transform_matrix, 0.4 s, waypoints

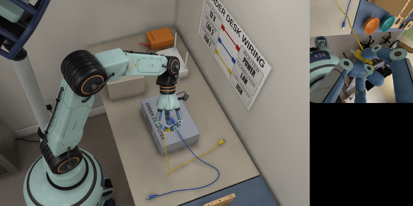R 390 -28 327, -17 -62 -77, -17 -75 64, 18, tips 0 28 102, 11 3 136, -10 3 136. Base. Camera 154 -513 1308, 19 52 -83, 94 -33 1
matrix: 0.970 -0.175 -0.171 0.390 -0.243 -0.748 -0.617 -0.028 -0.020 0.640 -0.768 0.327; gripper: 0.018; thumb: 0.000 0.028 0.102; index: 0.011 0.003 0.136; middle: -0.010 0.003 0.136
base: 0.000 0.000 0.000

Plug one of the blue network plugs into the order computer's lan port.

matrix: 0.951 0.128 -0.280 0.321 -0.123 -0.677 -0.725 -0.005 -0.283 0.725 -0.629 0.263; gripper: 0.003; index: -0.001 0.002 0.129; middle: 0.001 0.001 0.130
